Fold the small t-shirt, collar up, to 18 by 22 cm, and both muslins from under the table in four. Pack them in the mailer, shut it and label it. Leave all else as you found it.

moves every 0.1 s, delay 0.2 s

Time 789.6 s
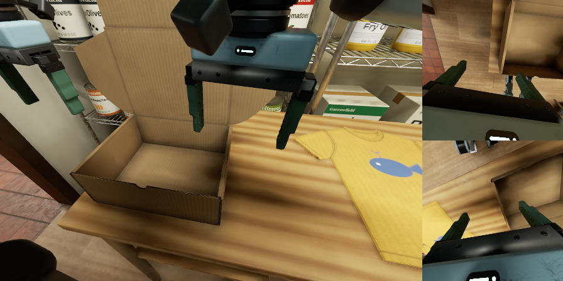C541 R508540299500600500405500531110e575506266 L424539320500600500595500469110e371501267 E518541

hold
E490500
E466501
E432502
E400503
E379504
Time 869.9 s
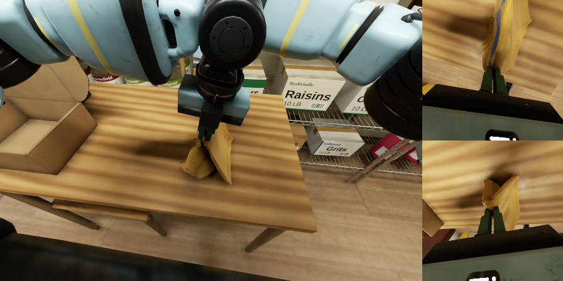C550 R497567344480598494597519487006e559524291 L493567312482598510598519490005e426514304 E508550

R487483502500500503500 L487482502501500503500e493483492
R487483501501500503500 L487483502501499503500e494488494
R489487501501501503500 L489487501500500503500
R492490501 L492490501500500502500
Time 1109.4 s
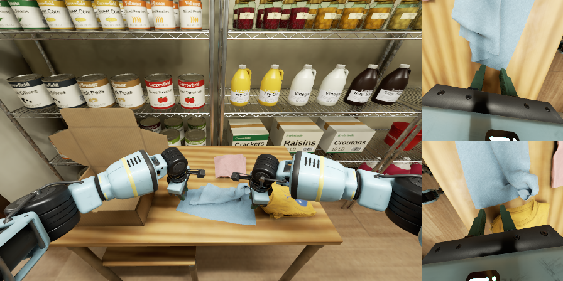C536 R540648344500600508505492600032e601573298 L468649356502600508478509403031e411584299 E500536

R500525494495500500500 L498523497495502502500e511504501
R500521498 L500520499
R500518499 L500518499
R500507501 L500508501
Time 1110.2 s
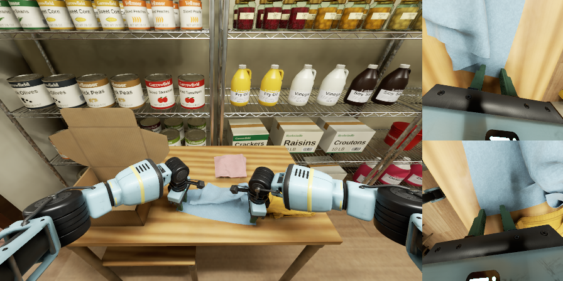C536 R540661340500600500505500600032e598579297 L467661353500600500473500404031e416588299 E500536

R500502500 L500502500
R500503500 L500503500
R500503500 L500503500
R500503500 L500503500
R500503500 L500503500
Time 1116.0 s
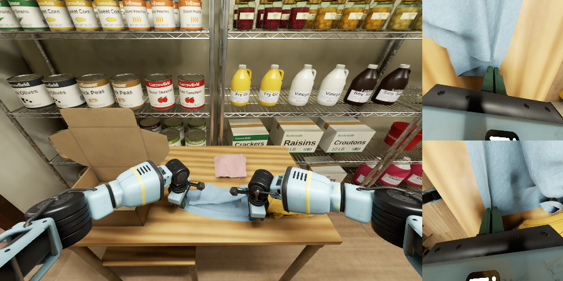C536 R540664340500600500506500600002e597581297 L467663354500600500474500404002e417589299 E500536

R501487500501500500500 L500488499501499500500
R501478502 L500479499502498500500
R501474502501500499500 L500474499502498500500
R501470503502500499500 L501471499502498500500
R501470502502500500500 L500472498502497500500
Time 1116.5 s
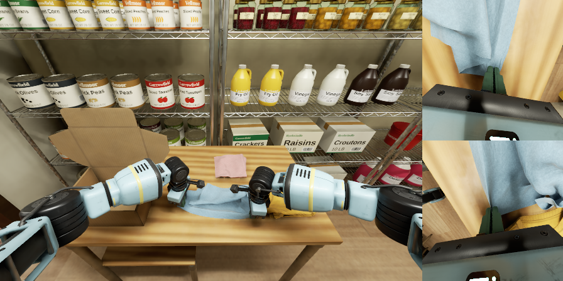C536 R540657340500600501506499600002e600577297 L467656353500600502475502403002e413586299 E500536

R501470503503499501500 L501471499502497499500
R501471504504499501500 L501471499503497499500
R501471505504499501500 L501471499504497499500
R502471505504499500500 L501471499504497499500
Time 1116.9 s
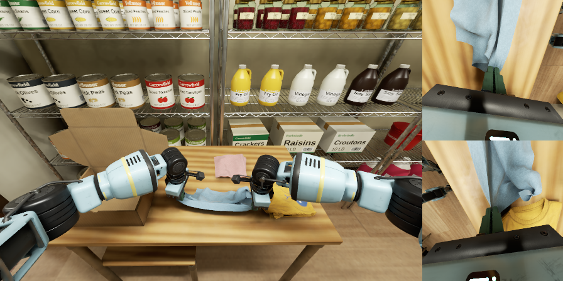C536 R540644342500600506505494600002e603571297 L467644353501600506479506402002e409582300 E500536

R502470505504499500500 L501471499504497499500e491486501
R501470505504499501500 L502471499504498499500
R502470505504499501500 L501471499504498499500
R502472504504499501500 L501472499504497498500
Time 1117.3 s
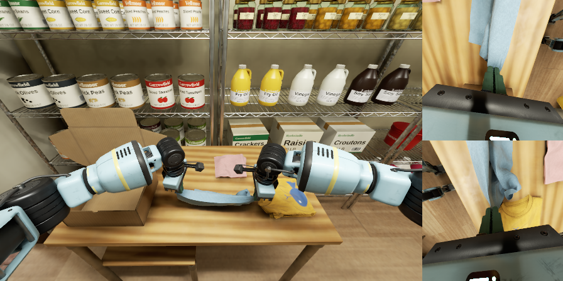C536 R541631344499599512504488599002e606565297 L468631352502599513483513402002e405576300 E500536

R501471503504499501500 L501471499504497498500
R501470503504499501500 L501470499504497499500
R501470502504499500500 L501471498503497499500
R501470501503499500500 L501471498503497499500
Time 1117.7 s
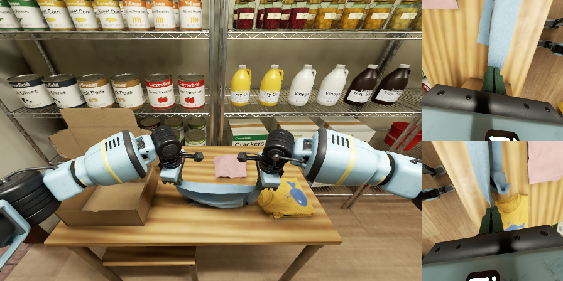C536 R541618346497598518503482598002e609560296 L468618352503598519488519403002e402572300 E500536

R501471501503499500500e504484498 L501470498503498499500
R501471501503499501500e504484498 L501471497503498499500
R501470500503500501500 L500471496503498498500
R501471500503499501500 L500472495502498498500
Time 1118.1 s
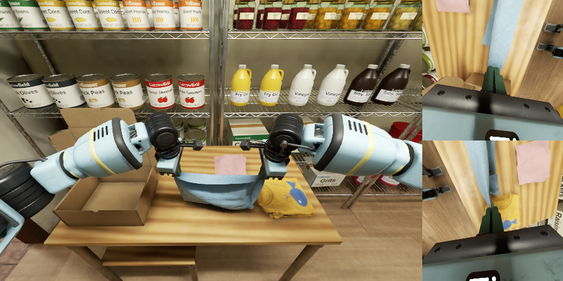C536 R542605347496597523501477597002e611553295 L469606351504597524491524403002e401567301 E500536

R501470500503499500500 L500469496503497499500
R501470500503499500500 L501470495503497499500
R501471500503499501500 L501470495503498498500e498484501
R501471500503499501500 L500471495502498499500
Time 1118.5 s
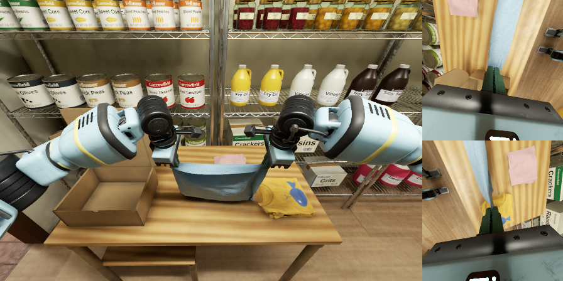C536 R542592347495596528500472596002e612548294 L469593349505596528496528404002e400562302 E500536

R500470500503499500500 L500470495502498499500
R500471499503499500500 L500472494503498499500e498481500
R500476499 L500477495502498499500e495478499
R501483499502500500500 L500483497501498499500e496483499
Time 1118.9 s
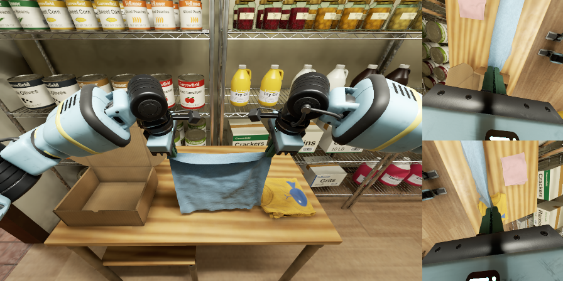C536 R542580347494595532499468595002e612543293 L469580347506595532499532405002e399554302 E500536

R500493500501500500500 L500492499
R500497501 L500497500
L500500500
hold
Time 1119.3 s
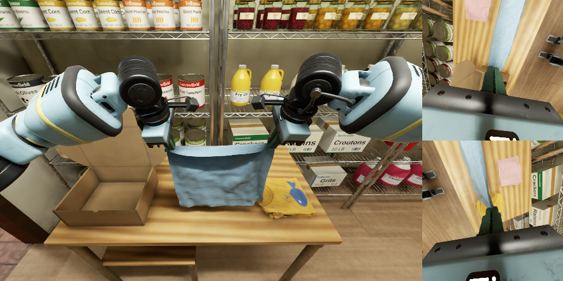C536 R543574346493594534499466594002e612541293 L469574346506594534501534406002e398550302 E500536

hold
hold
hold
R500500500
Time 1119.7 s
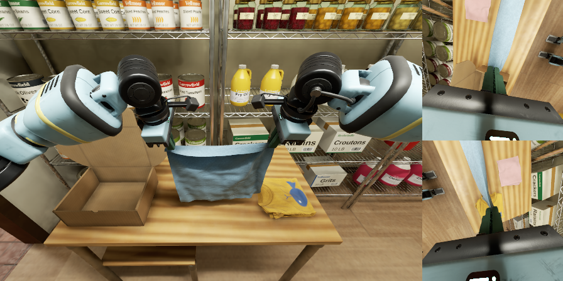C536 R543574346493594534499466594002e612541293 L469574345506594534501534406002e398550302 E500536

L500499500
L500499500501500500500
hold
hold
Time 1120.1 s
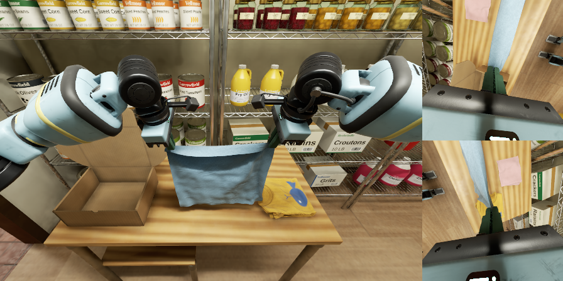C536 R543574346493594534499466594002e612541293 L469574345506594534501534406002e398550302 E500536

hold
hold
hold
hold
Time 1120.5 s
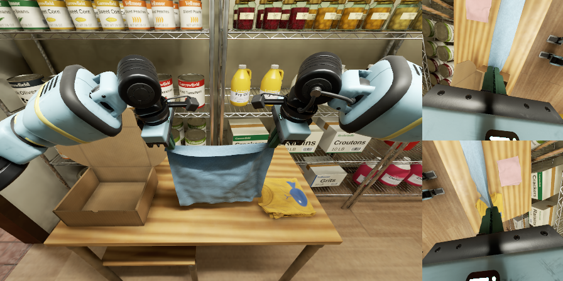C536 R543574346493594534499466594002e612541293 L469574345506594534501534406002e398550302 E500536

hold
hold
hold
hold
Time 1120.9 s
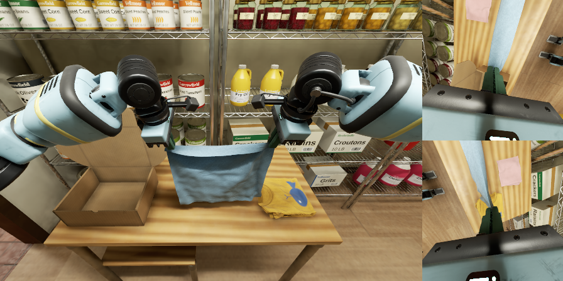C536 R543573346493594534499466594002e612541293 L469574345506594534501534406002e398550302 E500536

hold
hold
hold
hold
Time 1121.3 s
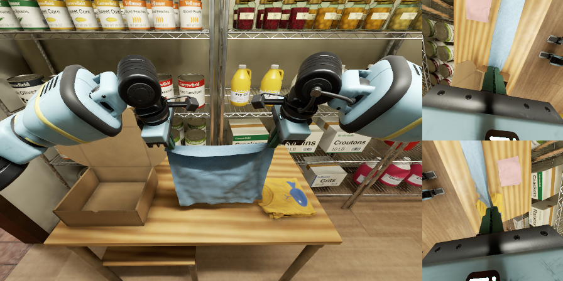C536 R543574346493594534499466594002e612541293 L469574345506594534501534406002e398550302 E500536

hold
hold
hold
R499503494 L499504494
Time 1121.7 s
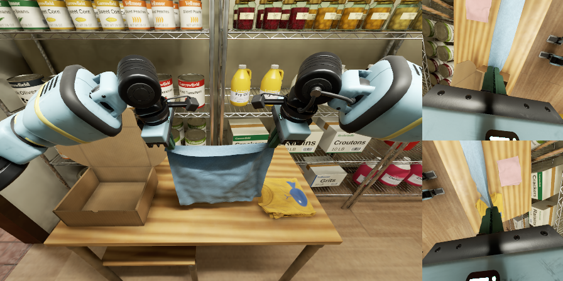C536 R543574346493594534499466594002e612541293 L469574345506594534501534406002e398550302 E500536

R498507487 L498507487
R497511481 L496511481
R496514479 L495514479
R496516481500500499500 L496516481499500501500
